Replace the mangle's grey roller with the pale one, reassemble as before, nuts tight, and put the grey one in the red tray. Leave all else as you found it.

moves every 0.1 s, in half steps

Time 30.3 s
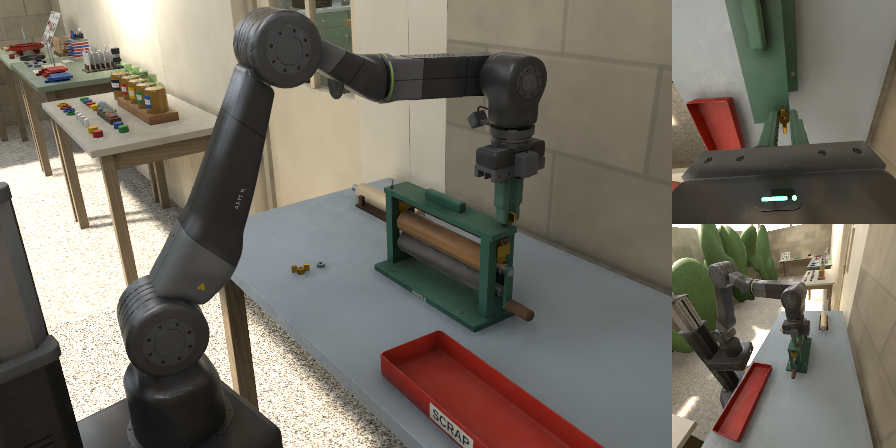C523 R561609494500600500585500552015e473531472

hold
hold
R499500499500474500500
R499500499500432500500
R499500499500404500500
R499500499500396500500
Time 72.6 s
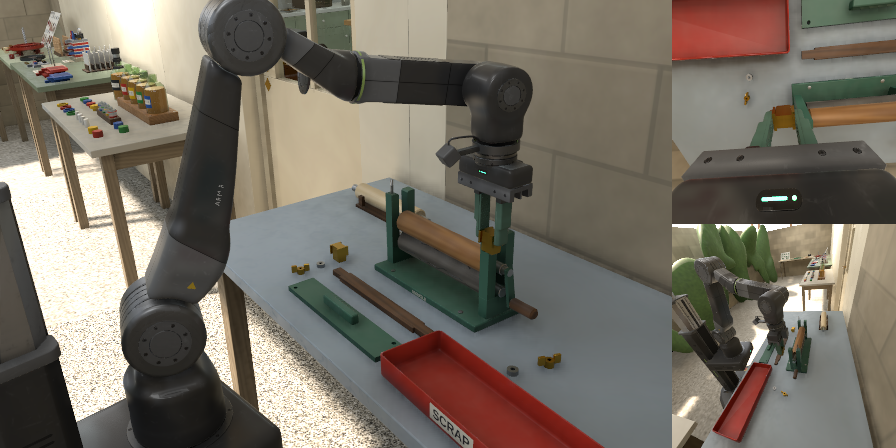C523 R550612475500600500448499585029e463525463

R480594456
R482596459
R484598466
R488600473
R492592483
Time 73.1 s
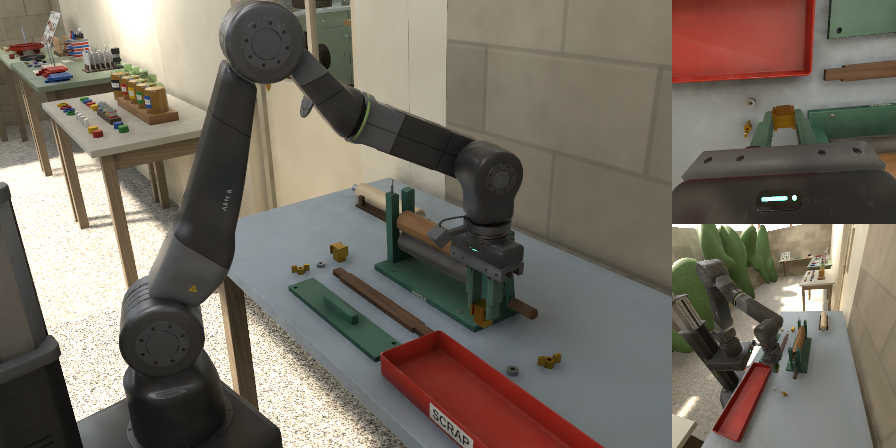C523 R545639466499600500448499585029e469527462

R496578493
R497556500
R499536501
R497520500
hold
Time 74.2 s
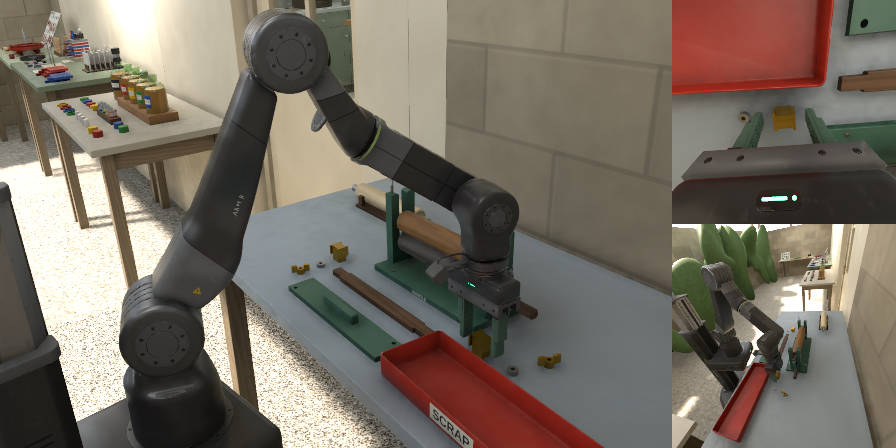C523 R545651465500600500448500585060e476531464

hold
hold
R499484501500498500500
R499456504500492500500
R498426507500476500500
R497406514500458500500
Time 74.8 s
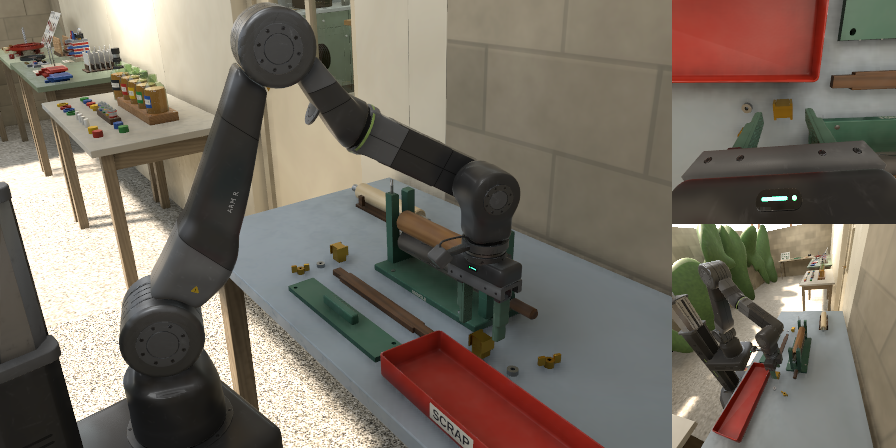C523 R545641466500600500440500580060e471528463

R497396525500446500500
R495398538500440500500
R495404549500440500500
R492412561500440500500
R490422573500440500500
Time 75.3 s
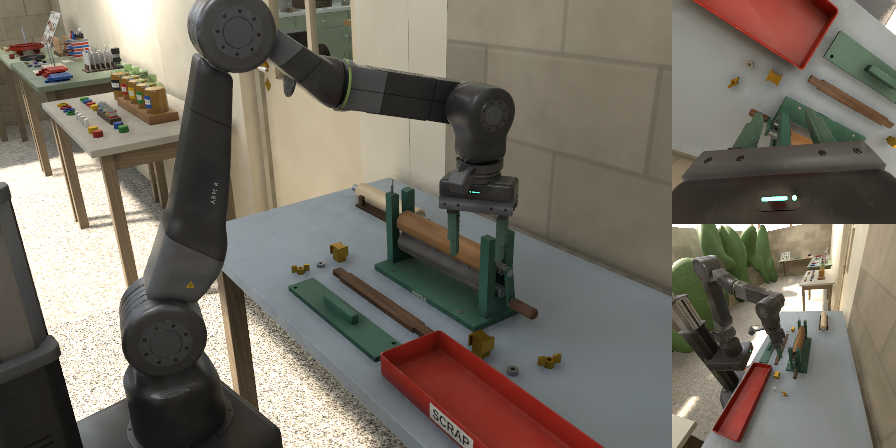C523 R544614477500600500407500537060e459523463

R491434586500440500500
R491454595500440500500
R490474602500440500500
R488502603500440500500
R490532596501442501500
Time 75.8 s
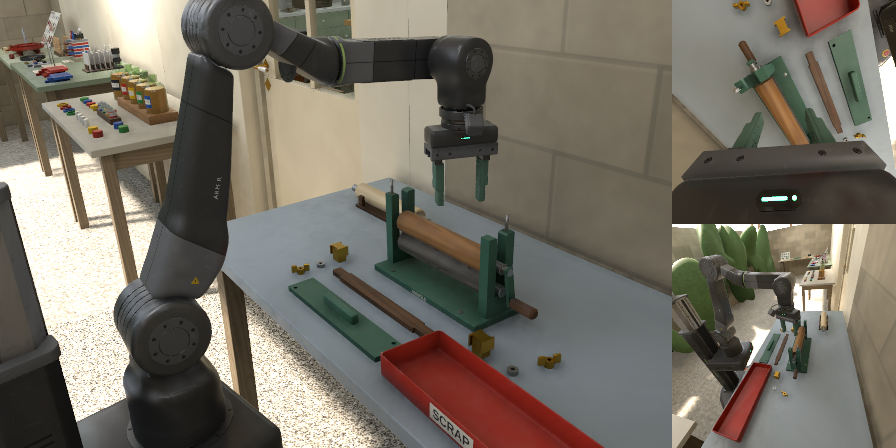C523 R542603504500600499402500480060e457524471

R493562579501448501500
R495586555500456500500
R495594530501468499500
R498590510
R500572500
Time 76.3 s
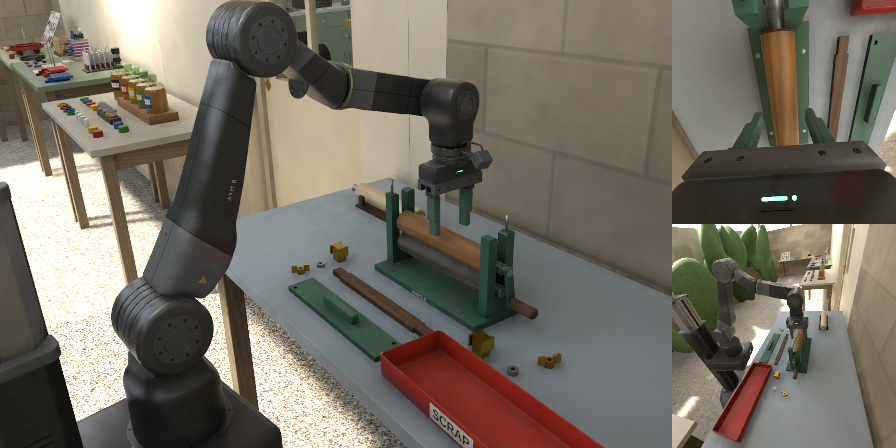C523 R541625517500600500415500447060e464529480

R499550499500500500500
R499530499
hold
hold
hold
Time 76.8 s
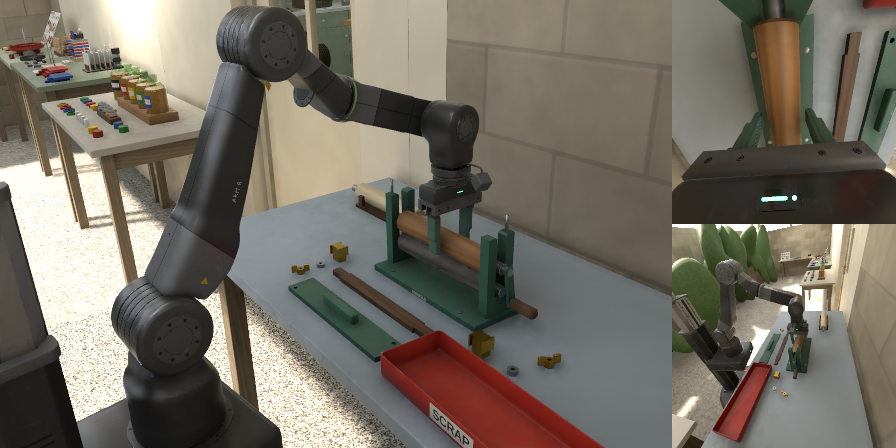C523 R541632517500600500415500447060e467531482

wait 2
R499502499500500500460
R499502499500500500460
R499502499500500500460
hold
R499500501
R499500501500500500460
R500500500500500500490
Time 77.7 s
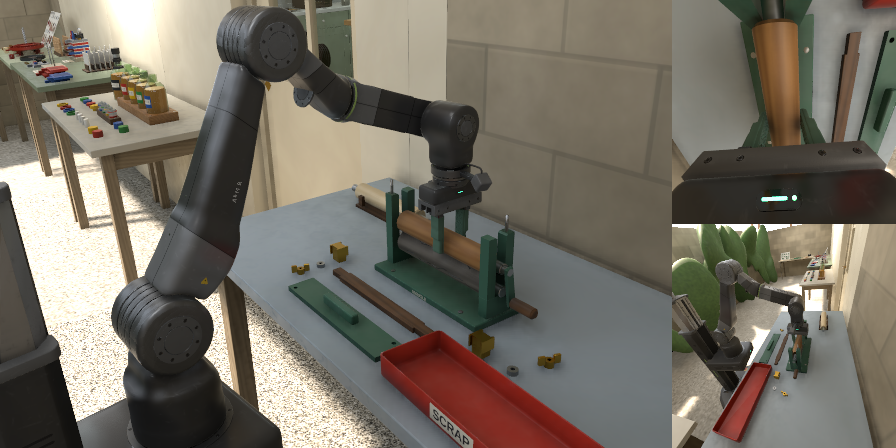C523 R541632517500600500415500447043e467531482

R499500499500500500490
R499486499501500499490
R499460499
R500434500
R500420500
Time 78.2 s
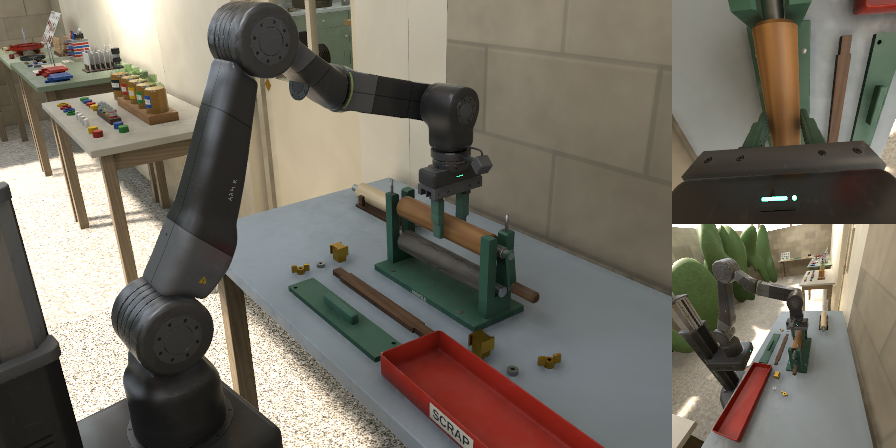C523 R541622517500600500415500447043e464529480

R499418499
R499420499
R500422500
R500420500
R491422503500504500500
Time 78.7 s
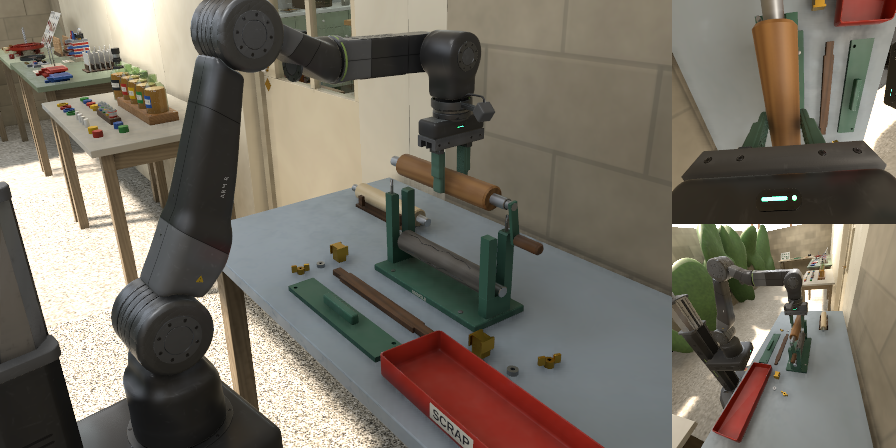C523 R541600517500600500415500448043e459526476

R480424508500512500500
R460434519500526500500
R437452533500542500500
R419474542500552500500
R409494546501556501500
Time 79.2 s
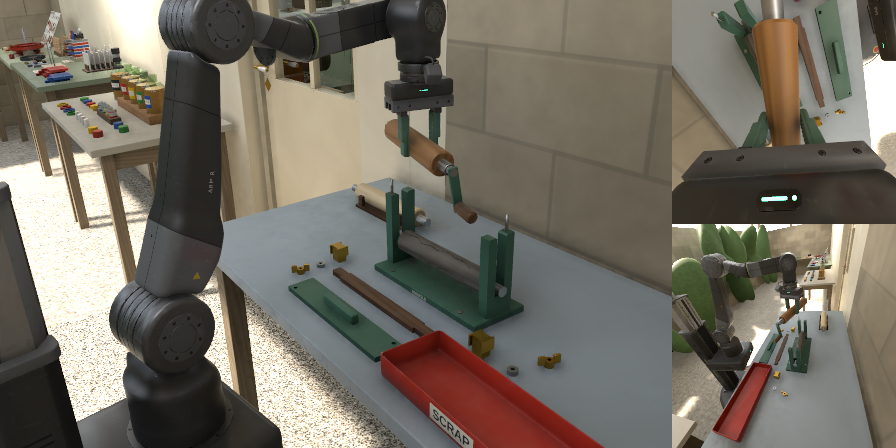C523 R525587525500600500402500481043e450522474

R406510546501558501500
R406522546501560501500
R407530548500560500500
R409534546500558500500
R410538545501558501500
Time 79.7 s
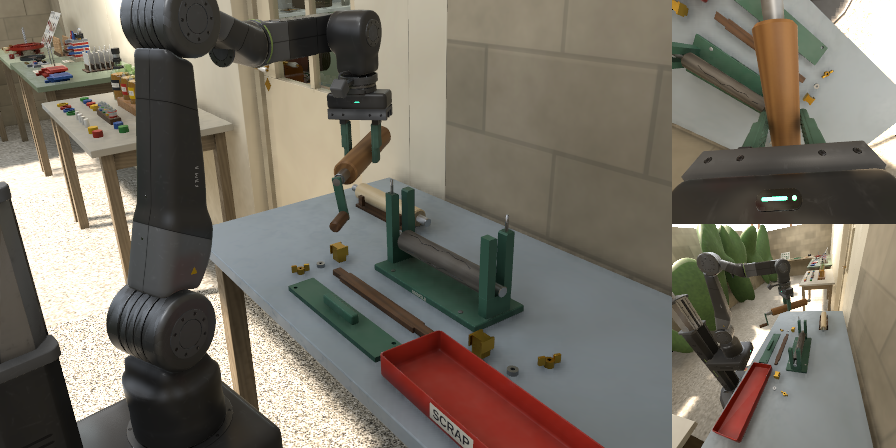C523 R500595538500600500407501537043e438520472

R414544544501560501500
R416550542501560501500
R416554542500558500500
R420556541500552500500
R423560541501542501500
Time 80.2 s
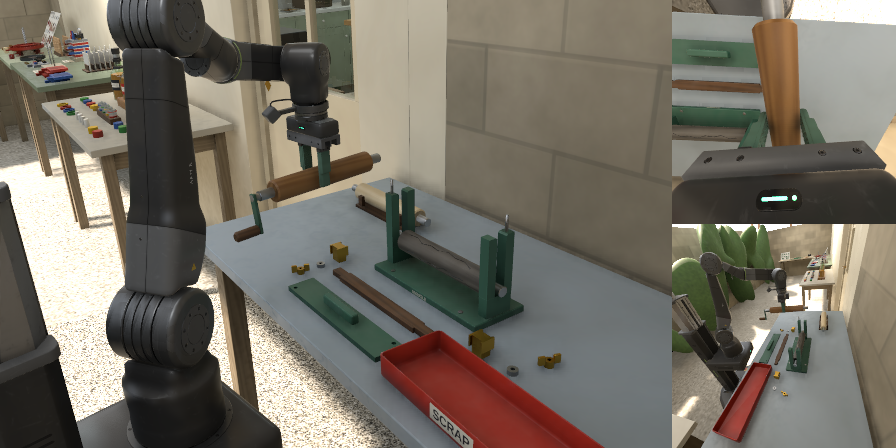C523 R477610550500600500440501580043e433520475

R426566538501528501500
R429570536
R434576533
R440580530
R449588525
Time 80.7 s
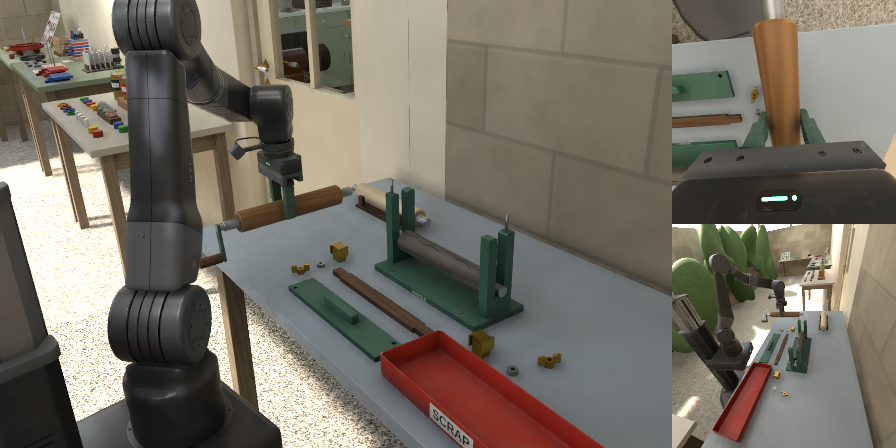C523 R459630560500600500447500585043e430523486

R459594520
R474590514
R489576505
R497556500
R500536500
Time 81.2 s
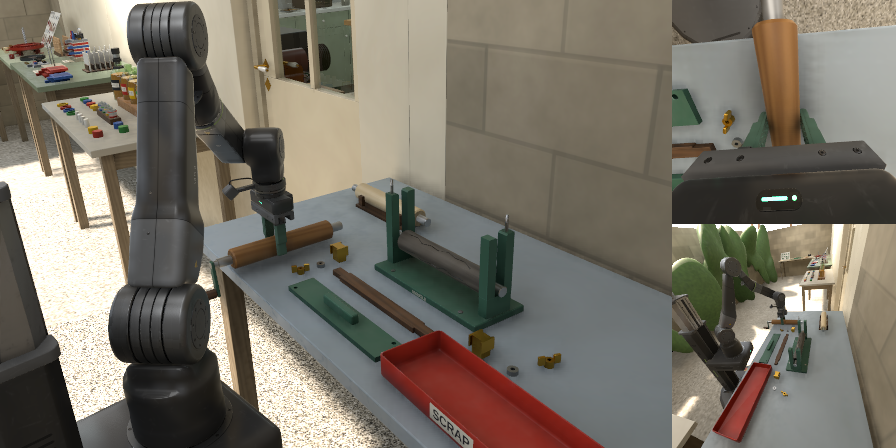C523 R454651563500600500446500584043e430529500

R501520499
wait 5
R501498499
hold
hold
hold
R500502497500502500515
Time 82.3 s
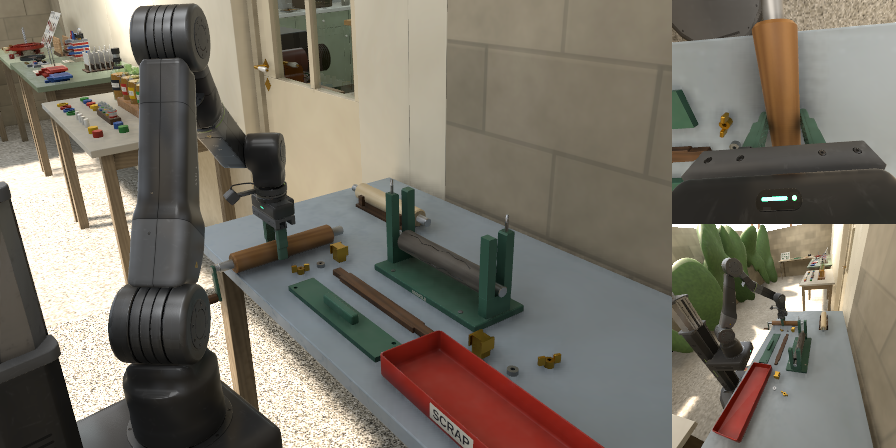C523 R454653563500600500446500584043e430529501

hold
R500500500500500500500
hold
hold
R500502497
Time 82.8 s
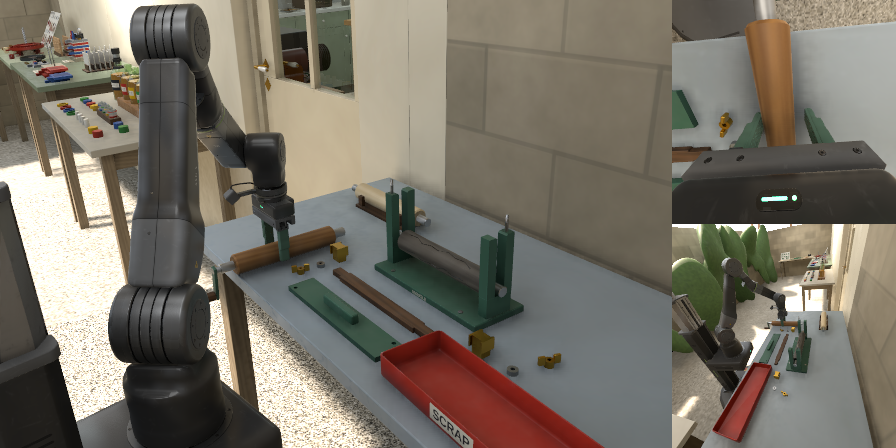C523 R454653563500600500447500585058e430530501

R500488497
R500460497
R503440497
R507434496500498500500
R524438488500490500500
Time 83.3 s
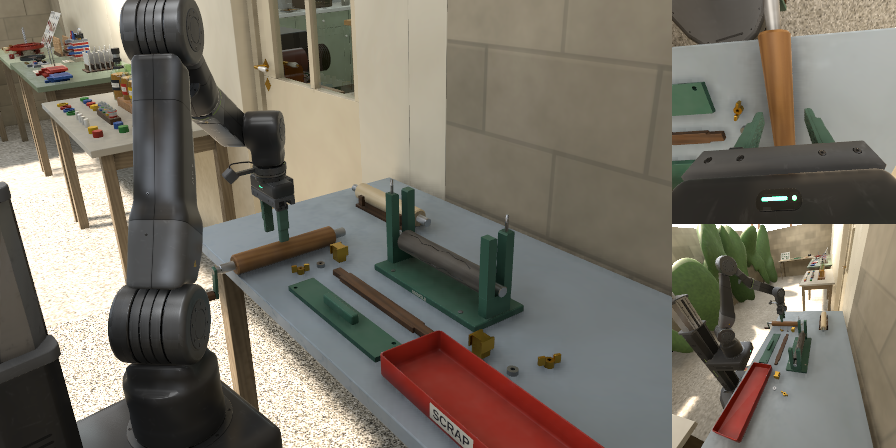C523 R456640562500600500445500584058e429526494

R550444474500476500500
R573450463500464500500
R584458458500456500500
R588468456500450500500
R590474455499448499500
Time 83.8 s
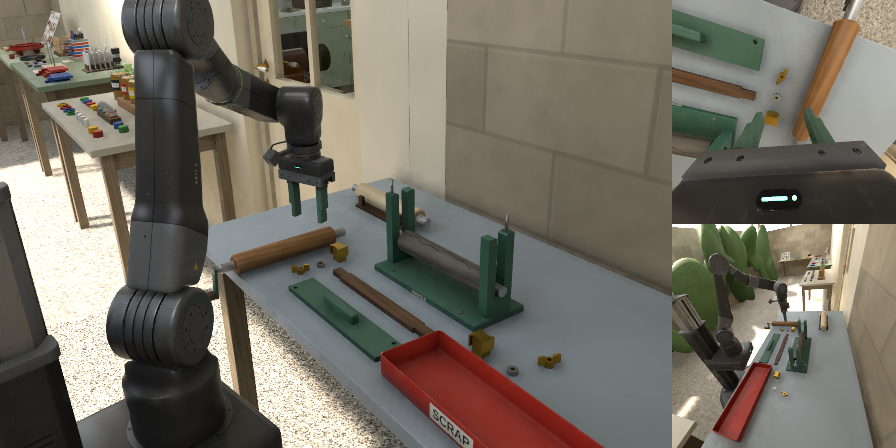C523 R477627551499600501418499557058e435522484

R591478454499448499500
R594480454499448499500
R594484454499448499500
R594488454501448499500
R593492452501448499500
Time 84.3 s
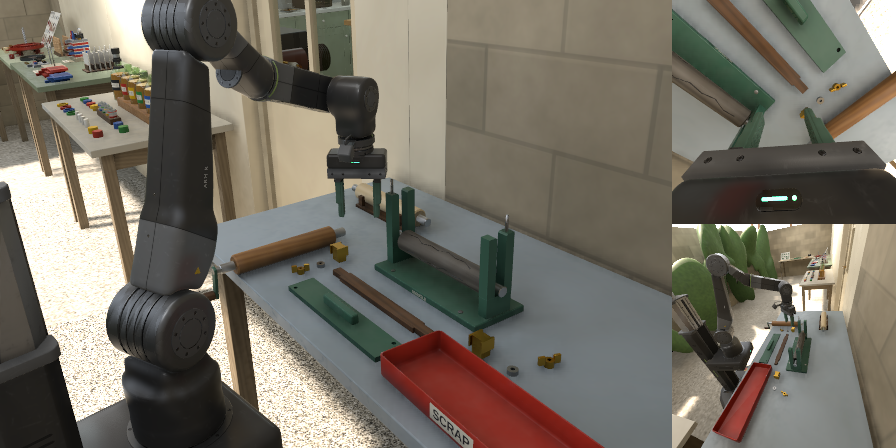C523 R502622538499600501401499511058e443522480

R593496452499448499500
R594500454499448499500
R594504454499448499500
R591512454499448499500
R590520455500450497500
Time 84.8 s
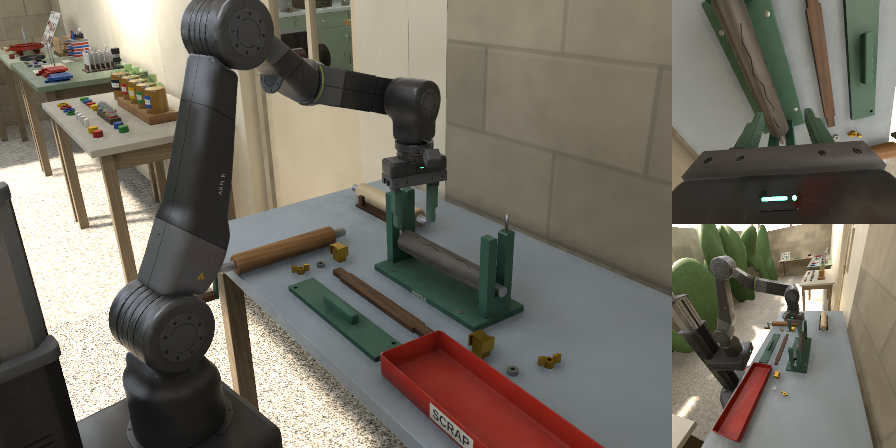C523 R528623525500600500407500463058e455526481

R578534460501460499500
R556548471500474500500
R531558484499488499500
R511566495
R501562499
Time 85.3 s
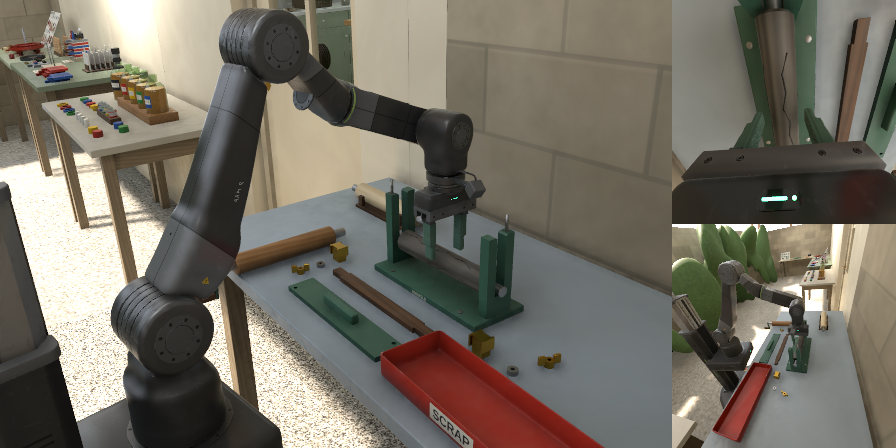C523 R539638520500600500415500448058e467532484

R499546499500500500500
R497526500
hold
hold
R499500499
hold
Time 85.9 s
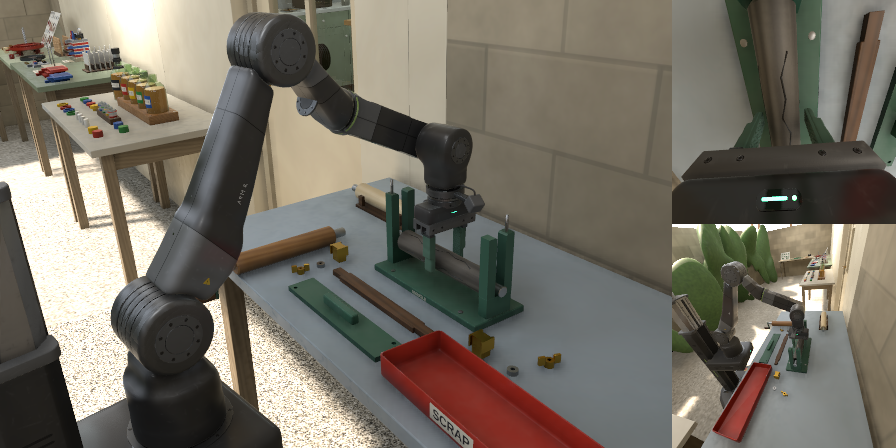C523 R539643520500600500415500448058e469533486

hold
R500502500500500500460
R500502500500500500460
R500500500500500500460
R499500499
R499502499501500499460
R499502499500500500490
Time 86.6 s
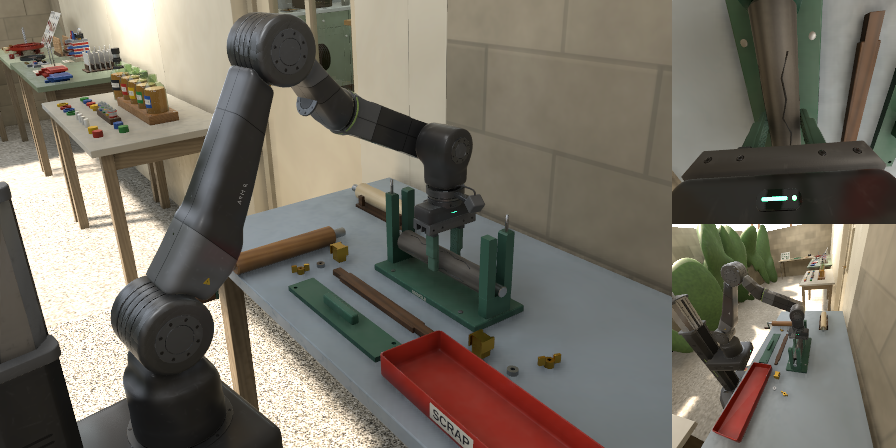C523 R539643520500600500415500448043e469533486

R499496499500500500490
R500472500500500500490
R500444500
R499424499
R499414499
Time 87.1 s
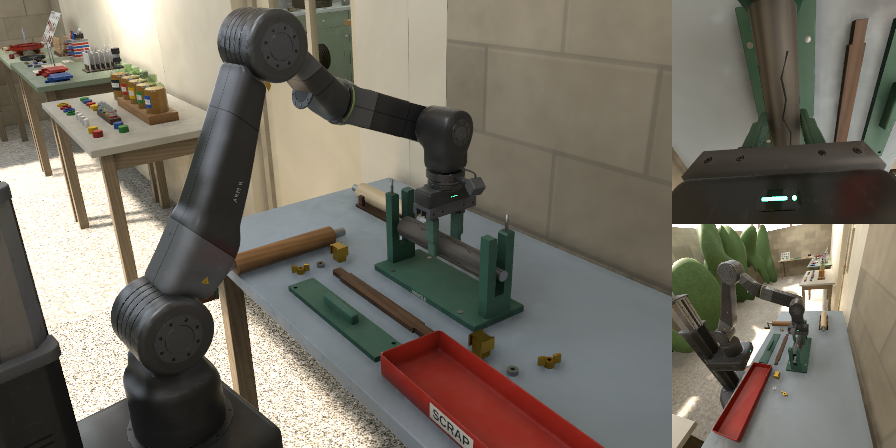C523 R539632520500600500415500448043e466531483

R499408499
R500408500
R500410500
R499412499
R499418499
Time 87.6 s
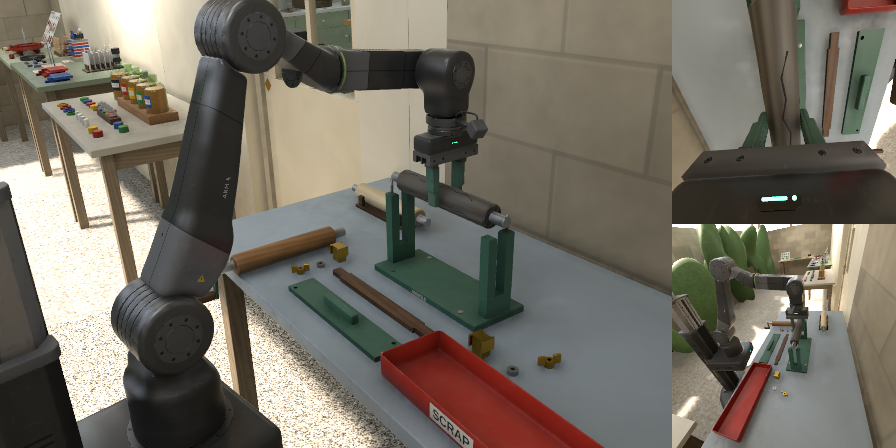C523 R539608520500600500415500448043e459526478

R499430496
R498452480
R498474458
R497494428
R495510405
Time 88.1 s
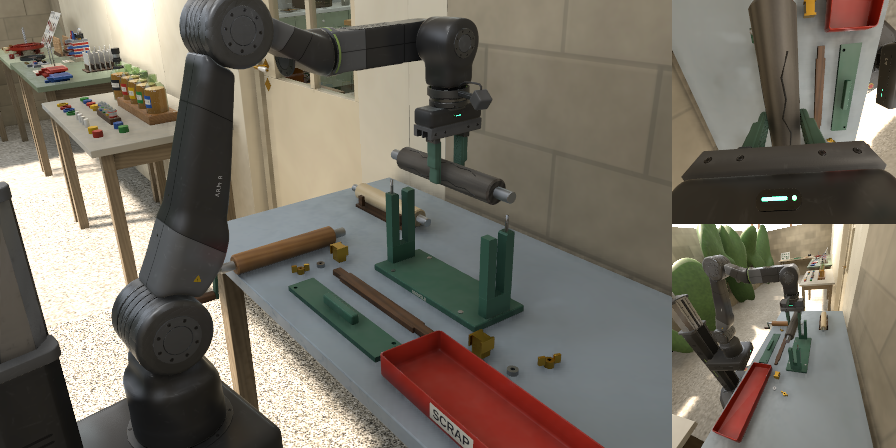C523 R538597511500600500415500448043e455524472

R493518395500502500500
R493522395
R493526395
R493528395
R495530397499502499500
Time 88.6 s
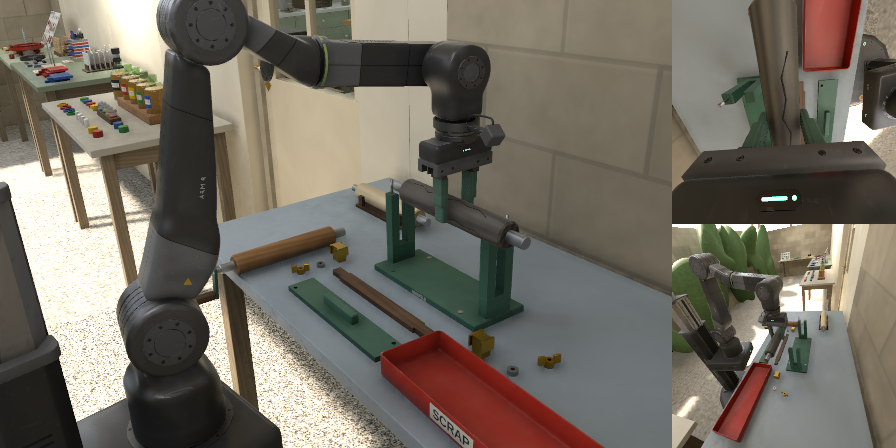C523 R537603482500600501414500448043e450520462

R495532397
R495532397
R495532397500502500500
R495532397
R496534398
